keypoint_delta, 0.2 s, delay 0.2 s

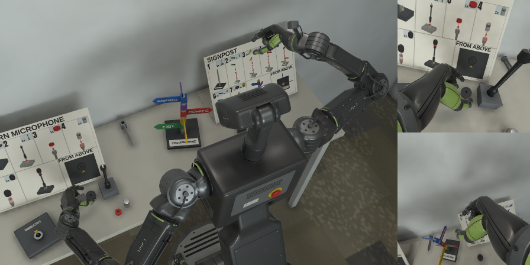R 246 1091 1090, -77 64 -1, -2 0 100, 26, tips 15 18 124, 15 76 126, 6 43 74, -10 40 66, -21 39 60. L -339 1533 741, 47 71 53, 75 0 -66, 32, tips 15 -14 124, 15 -79 125, 6 -43 74, -10 -40 66, -21 -39 59. Base. Camera 1590, 4 83 56, 100 -5 0

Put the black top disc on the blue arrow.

R499500501499500504499501495t500500500i500500500m500500500r500500500l500500500 L489537522516500474521499491t500500500i500500500m500500501r500500500l500500500 B500500500
